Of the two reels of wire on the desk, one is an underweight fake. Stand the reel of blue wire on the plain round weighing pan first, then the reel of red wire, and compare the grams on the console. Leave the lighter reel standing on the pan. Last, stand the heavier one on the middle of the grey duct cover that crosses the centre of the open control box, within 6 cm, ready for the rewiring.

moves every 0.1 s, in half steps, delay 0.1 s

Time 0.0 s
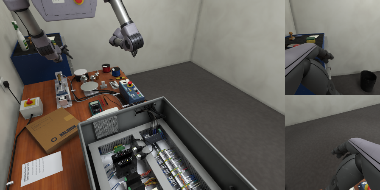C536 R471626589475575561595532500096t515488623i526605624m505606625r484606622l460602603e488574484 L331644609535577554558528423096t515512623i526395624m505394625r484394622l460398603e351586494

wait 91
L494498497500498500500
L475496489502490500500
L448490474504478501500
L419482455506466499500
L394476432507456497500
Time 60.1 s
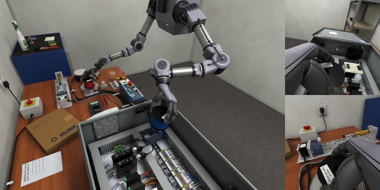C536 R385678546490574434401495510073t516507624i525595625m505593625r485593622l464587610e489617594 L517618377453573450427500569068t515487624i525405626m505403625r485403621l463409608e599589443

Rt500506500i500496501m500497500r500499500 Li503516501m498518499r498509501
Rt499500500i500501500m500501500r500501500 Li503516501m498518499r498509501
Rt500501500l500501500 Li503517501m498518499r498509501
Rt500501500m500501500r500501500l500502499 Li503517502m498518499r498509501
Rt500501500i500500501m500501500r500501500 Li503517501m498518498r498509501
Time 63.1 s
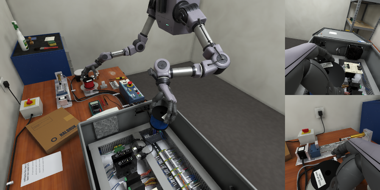C536 R386671552490574434401496510096t515488623i526604625m505606626r484606622l460602603e493620598 L517618377453573450427500569068t516487624i525405626m505403625r485403622l463409608e599589443

Li503517501m498518499r498509501
Li503517501m498517499r498509501
Li503517501m498517499r498509501
Li503517502m498518499r498509501
Li503517502m498518499r498509501
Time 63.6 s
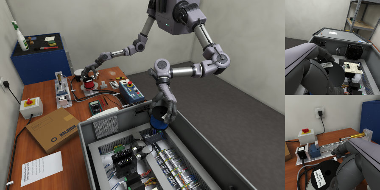C536 R386671552490574434401496510096t515488623i526604625m505606626r484606622l460602603e493620598 L517618377453573450427500569068t516487624i525405626m505403625r485403622l463409608e599589443

Li503517502m498518499r498509501
Li503517501m498518499r498509501
Li503517501m498518499r498509501
Li503517501m498518499r498509501
Li503517501m498518499r498509501
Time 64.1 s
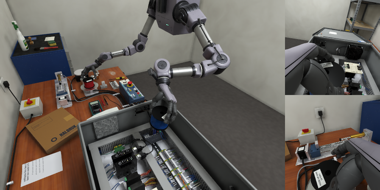C536 R386671552490574434401496510096t515488623i526604625m505606626r484606622l460602603e493620598 L517618377453573450427500569068t516487624i525405626m505403625r485403622l463409608e599589443

Lt501466493i503517501m498518499r498509501
Li503517501m498518499r498509501
Li503517501m498518499r498509501
Li503517501m498518498r498509501
Lt503466493i503517501m498518498r498509501
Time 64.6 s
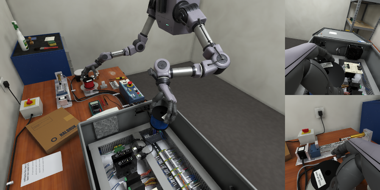C536 R386671552490574434401496510096t515488623i526604625m505606626r484606622l460602603e493620598 L517618377453573450427500569068t515487624i525405626m505403625r485403622l463409608e599589443

Li503516501m498518498r498509501
Li503516501m498518499r498509501
Li503517501m498518499r498509501
Li503517502m498518499r498509501
Li503517502m498518499r498509501
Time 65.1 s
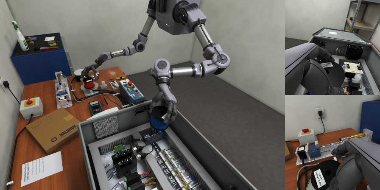C536 R386671552490574434401496510096t515488623i526604625m505606626r484606622l460602603e493620598 L517618377453573450427500569068t515487624i525405626m505403625r485403622l463409608e599589443

Li503517501m498518499r498509501
Li503517501m498518499r498509501
R500496502 L494498499500498500500i503517501m498518499r498509501
R501490506 L482498499500492500500i503517501m498518499r498509501
R502482513 L465498500500484500500i503517501m498518499r498509501
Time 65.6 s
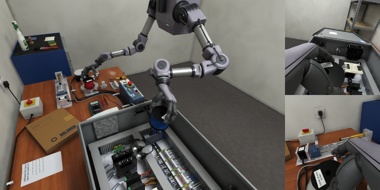C536 R386671552490574434401496510096t515488623i526604625m505606626r484606622l460602603e493620599 L517618377454573450427501568068t515487624i525405626m505403625r485403622l463409608e598590444

R499472516 L451498501500478500500i503517501m498518499r498509501
R501464516 L443498500502472500500i503517501m498518498r498509501
R503456517 L439498501502468498500i503517501m498518498r498509501
R503454519 L441498502500468498500i503517501m498518499r498509501
R501456516 L441498502500468500500i503517501m498518499r498509501
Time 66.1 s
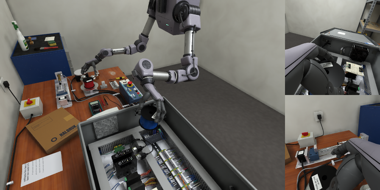C536 R387662556490574434401496510096t515488623i526604625m505606626r484606622l460602603e495621602 L504618377467574442413500550068t515487624i525405626m505403625r485403622l463409608e567610456

R502468513 L447498501500474500500i503516501m498518499r498509501
R503476509 L453496500500480500500i503517502m498518499r498509501
R501486504 L472496499500488498500i503517502m498518499r498509501
R500494502 L488498500i503517502m498518499r498509501
Li503517501m498518499r498509501
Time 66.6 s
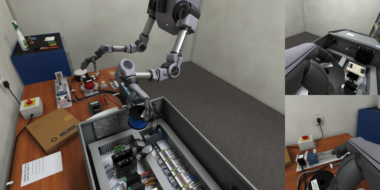C536 R387656559490574434401496510096t515488623i526604625m505606626r484606622l460602603e496622605 L494618377478574437406501533068t516487624i525404626m505403625r485403622l463409608e541609462

Li503517501m498518499r498509501
Li503517501m498518499r498509501
Li503516501m497518499r498509501
Li503516501m497518499r498509501
Li503516501m497518499r498509501
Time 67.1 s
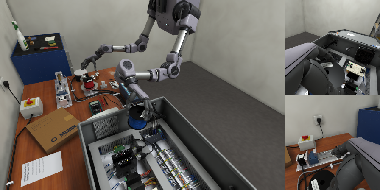C536 R387656559490574434401496510096t515488623i526604625m505606626r484606622l460602603e496622605 L494618377478574437406501534068t516487624i525405626m505403625r485403622l463409608e540609462

Li503517501m497518499r498509501
Li503517501m497518499r498509501 B504504506
Li503517501m497518499r498509501 B513513520
R499498494 Li503516502m497518499r498509501 B524524536
Li503516502m497518499r498509501 B531532547
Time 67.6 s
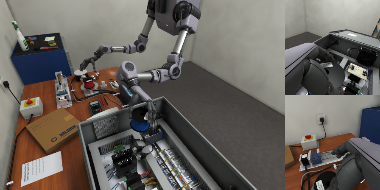C536 R386656550492574434400496507096t515488623i526604625m505606626r484606622l460602603e494622601 L498619371480575436405501530068t516487624i525405626m505403625r485403622l463409608e542609460

Li503517501m497518499r498509501 B533533549
Li503517501m497518499r498509501 B526526539
L501502506502500500500i503517501m497518499r498509501 B515514522
Li503516501m497518499r498509501
Li503516501m497518499r498509501
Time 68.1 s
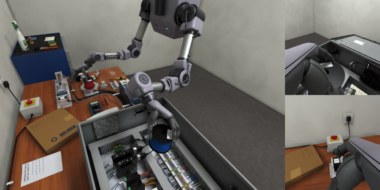C536 R382655509501574433400496494096t515488623i526604625m505606626r484606622l460602603e483622574 L518617347488574434402500518068t516487624i525405626m505403625r485403622l463409608e550609440

Li503516501m497518499r498509501
Li503517502m497518499r498509501
Li503517502m497518499r498509501
Li503517501m497518499r498509501
Li503517501m497518499r497508501
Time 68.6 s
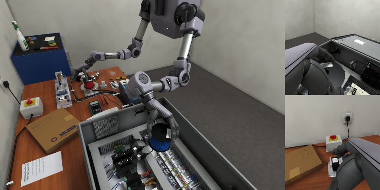C536 R382656512501574433400496494096t515488623i526604625m505606626r484606622l460602603e483622574 L517618348488574434402500518068t516487624i525404626m505403625r485403622l463409608e550609441

Li503516501m497518499r497509501
Li503516501m497518499r497509501
Li503516501m497518499r497509501
Li503516501m497518499r497508501
Li503516502m497518499r497508501
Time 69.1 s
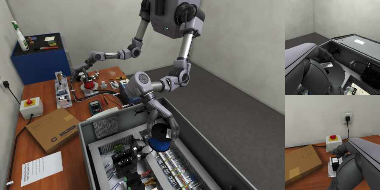C536 R382656511501574433400496494096t515488623i526604625m505606626r484606622l460602603e483622574 L517618348488574434402500518068t516487624i525405626m505403625r485403622l463409608e550609441

Li503516502m497518499r497508501
Li503517502m497518499r497508501
Li503517501m497518499r497508501
Li503517501m497518499r497508501
Li503516501m497518499r497508501
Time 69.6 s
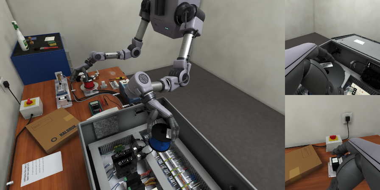C536 R382656511501574433400496494096t515488623i526604625m505606626r484606622l460602603e483622574 L517618348488574434402500518068t516487624i525405626m505403625r485403622l463409608e550609441

Li503516501m497518499r497508501
Li503516501m497518499r497508501
Li503516501m497518499r497508501
Li503516501m497518499r497508501
Li503516502m497518499r497508501
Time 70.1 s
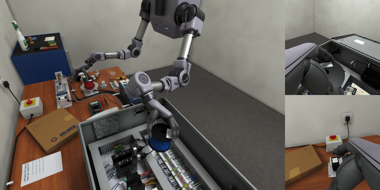C536 R382656511501574433400496494096t515488623i526604625m505606626r484606622l460602603e483622574 L517618348488574434402500518068t516487624i525405626m505402625r485403622l463409608e550609441

Li503516502m497518499r497508501
Li503517502m497518499r497508501
Li503517501m497518499r497508501
Li503517501m497518499r497508501
Li503516501m497518499r497508501
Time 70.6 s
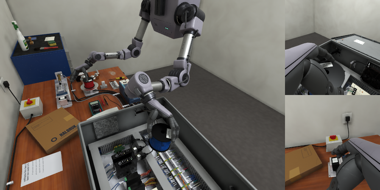C536 R382656511501574433400496494096t515488623i526604625m505606626r484606622l460602603e483622574 L517618348488574434402500518068t516487624i525405626m505402625r485403622l463409608e550609441

Li503516501m497518499r497508501
Li503516501m497518499r497508501
Li503516501m497518499r497508501
Li503516501m497518499r497508501
Li503516502m497518499r497508501
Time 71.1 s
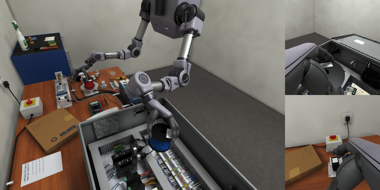C536 R382656511501574433400496494096t515488623i526604625m505606626r484606622l460602603e483622574 L517618348488574434402500518068t516487624i525405626m505402625r485403622l463409608e550609441

Li503516502m497518499r497508501
Li503517502m497518499r497508501
Li503517501m497518499r497508501
Li503516501m497518499r497508501
Li503516501m497518499r497508501
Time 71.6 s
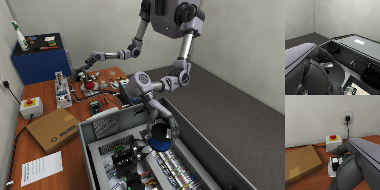C536 R382656511501574433400496494096t515488623i526604625m505606626r484606622l460602603e483622574 L517618348488574434402500518068t516487624i525405626m505402625r485403622l463409608e550609441

Lt502465493i503516501m497518499r497508501
Li503516501m497518499r497508501
Li503516501m497518499r497508501
Li503516502m497518499r497508501
Li503516502m497518499r497508501
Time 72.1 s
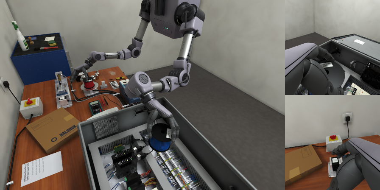C536 R382656511501574433400496494096t515488623i526604625m505606626r484606622l460602603e483622574 L517618348488574434402500518068t515487624i525404626m505402625r485402622l463409608e550609441

Li503517502m497518499r497508501
Li503517501m497518499r497508501
Li503517501m497518499r497508501
Li503516501m497518499r497508501
Li503516501m497518499r497508501
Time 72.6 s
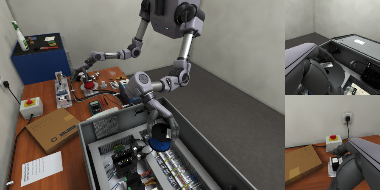C536 R382656511501574433400496494096t515488623i526604625m505606626r484606622l460602603e483622574 L517618348488574434402500518068t515487624i525404626m505402625r485402622l463409608e550609441

Li503516501m497518499r497508501
Li503516502m497518499r497508501
Li503516502m497518499r497508501
Li503517502m497518499r497508501
Li503517501m497518499r497508501
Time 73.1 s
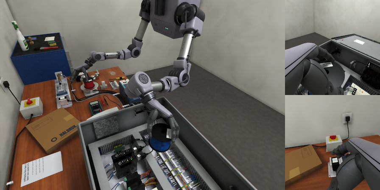C536 R382656511501574433400496494096t515488623i526604625m505606626r484606622l460602603e483622574 L517618348488574434402500518068t515487624i525404626m505402625r485402622l463409608e550609441

Li503517501m497518499r497508501
Li503516501m497518499r497508501
Li503516501m497518499r497508501
Lt503466493i503516502m497518499r497508501
Li503516502m497518499r497508501
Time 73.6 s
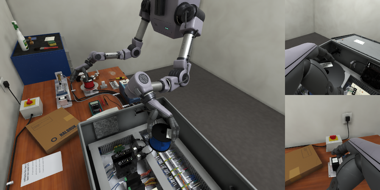C536 R382656511501574433400496494096t515488623i526604625m505606626r484606622l460602603e483622574 L517618348488574434402500518068t515487624i525404626m505402625r485402622l463409608e550609441

Li503517502m497518499r497508501
Li503517501m497518499r497508501
Li503516501m497518499r497508501
Li503516501m497518499r497508501
Li503516501m497518499r497508501
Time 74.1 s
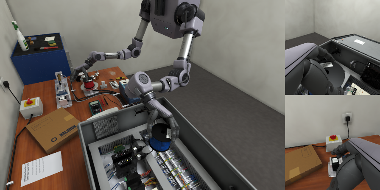C536 R382656511501574433400496494096t515488623i526604625m505606626r484606622l460602603e483622574 L517618348488574434402500518068t515487624i525404626m505402625r485402622l463409608e550609441

Li503516501m497518499r497508501
Li503516502m497518499r497508501
L500500500i503516502m497518499r497508501
L498512498i503517502m497518499r497508501
L499528494500500498500i503517501m497518499r497508501
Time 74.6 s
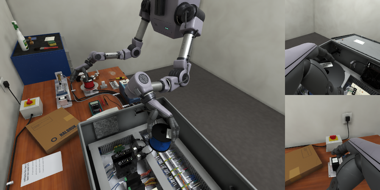C536 R382656511501574433400496494096t515488623i526604625m505606626r484606622l460602603e483622574 L517618348488574434402500518068t515487624i525404626m505402625r485402622l463409608e550609441

L498552489499500494500i503516501m497518499r497508501
L497572485499500492500i503516501m497518499r497508501
L494590487500500490500i503516501m497518499r497508501
L494596487500500490500i503516502m497518499r497508501
L496596491500500490500i503516502m497518499r497508501
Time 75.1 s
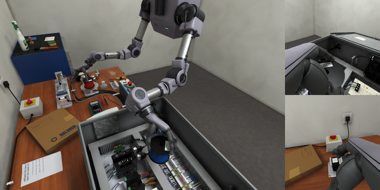C536 R382656511501574433400496494096t515488623i526604625m505606626r484606622l460602603e483622574 L516636345493575434402506518068t515487624i525404626m505402625r485402622l463409608e547610443

L497594493499500492500i503516502m497518499r497508501
L498584498i503516501m497518499r497508501
L500572500i503516501m497518499r497508501
L500556500i503516501m497518499r497508501
L500542500i503516501m497518499r497508501
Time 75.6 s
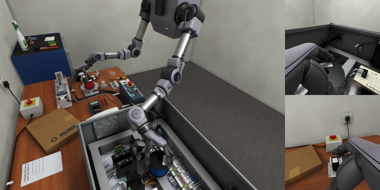C536 R382656511501574433400496494096t515488623i526604625m505606626r484606622l460602603e483622574 L516658344496575434402511518068t515487624i525404626m505402625r485402622l463409608e540608444

L500530500i503516502m497518499r497508501
L500520500i503516502m497518499r497508501
L500512500i503516502m497518499r497508501
Li503517501m497518499r497508501
Li503517501m497518499r497508501
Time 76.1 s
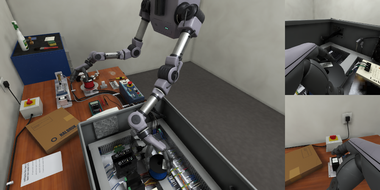C536 R382655511501574433400496494096t515488623i526604625m505606626r484606622l460602603e483622574 L516664344497575433402511518068t515487624i525404626m505402625r485402622l463409608e536605443

Li503516501m497518499r497508501
Li503516501m497518499r497508501
Li503516502m497518499r497508501
Li503516502m497518499r497508501
Li503517502m497518499r497508501
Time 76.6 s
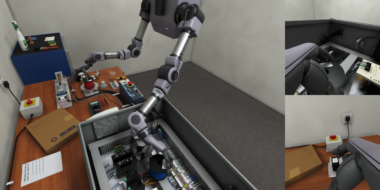C536 R382656511501574433400496494096t515488623i526604625m505606626r484606622l460602603e483622574 L516664345497575434402511518068t515486624i525404626m505402625r485402622l463409608e535605443

Lt503467493i502516501m498517499r498508501
Lt501484498i502507501m498508500r499504500
Lt499500500i500499500m500500501r500499500
Lt500501500m500499500l500499500
L500502498
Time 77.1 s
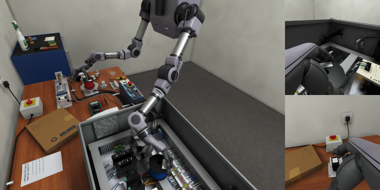C536 R382656511501574433400496494096t515488623i526604625m505606626r484606622l460602603e483622574 L516664345497575434402511518072t515488624i525402626m505401625r485401621l463409608e535605443

Lt500499500i500500501m500499500r500499500l500499499
Lt501500500i500499500r500498500l499498499
Lt500504500i500496499m500495500r500495500l499494498
Lt500512500i501494498m500494500r499494500l498493497
Lt500520499i501492497l498492496
